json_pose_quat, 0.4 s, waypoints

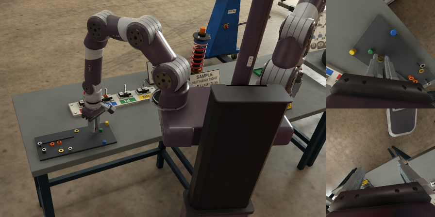R 269 -365 229, 0 0 -100, 0 100 0, 94. L 254 462 49, 0 0 -100, -77 64 0, 18. Base. Camera -859 378 1013, 78 -15 -60, -12 -99 9
{"right": {"position": [0.269, -0.365, 0.229], "rotation": [0.001, 0.000, -1.000, 0.001], "gripper": 0.094}, "left": {"position": [0.254, 0.462, 0.049], "rotation": [0.001, -0.427, 0.904, 0.001], "gripper": 0.018}, "base": [0.000, 0.000, 0.000]}

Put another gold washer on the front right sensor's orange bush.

{"right": {"position": [0.270, -0.365, 0.229], "rotation": [0.001, 0.000, -1.000, 0.000]}, "left": {"position": [0.390, 0.438, 0.089], "rotation": [0.000, -0.427, 0.904, 0.000], "gripper": 0.014}}
